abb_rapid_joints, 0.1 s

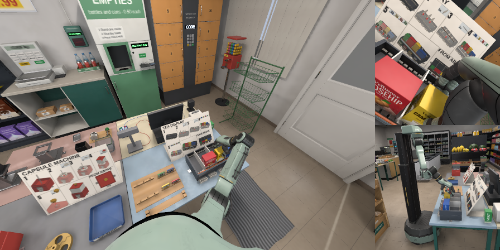R joints 55 30 82 32 -93 -56, 520 -431 152, -1 0 -100, 99 13 -1, 48, tips 19 20 149, 31 87 150, 8 87 150, -13 52 67. Torso joints 666. Base. Head -21 43. Camera 108 -30 896, 68 -26 -68, -35 -94 0
MoveAbsJ [55.4,29.8,81.9,32.2,-92.6,-55.8], vmax, fine, tool0;
g_MoveTo 48.2;
Set_thumb [19.5,20.0,148.7];
Set_index [30.7,87.3,150.2];
Set_middle [7.9,87.3,150.1];
Set_ring [-13.3,52.2,67.4];
Set_torso [666.0];
Set_base [0.0,0.0,0.0];
Set_head [-20.7,43.1];

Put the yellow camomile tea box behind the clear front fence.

MoveAbsJ [55.4,30.0,82.1,32.1,-92.9,-55.6], vmax, fine, tool0;
g_MoveTo 51.9;
Set_thumb [19.5,17.6,148.7];
Set_index [30.7,91.4,150.2];
Set_middle [7.9,91.3,150.2];
Set_ring [-13.3,51.7,68.4];
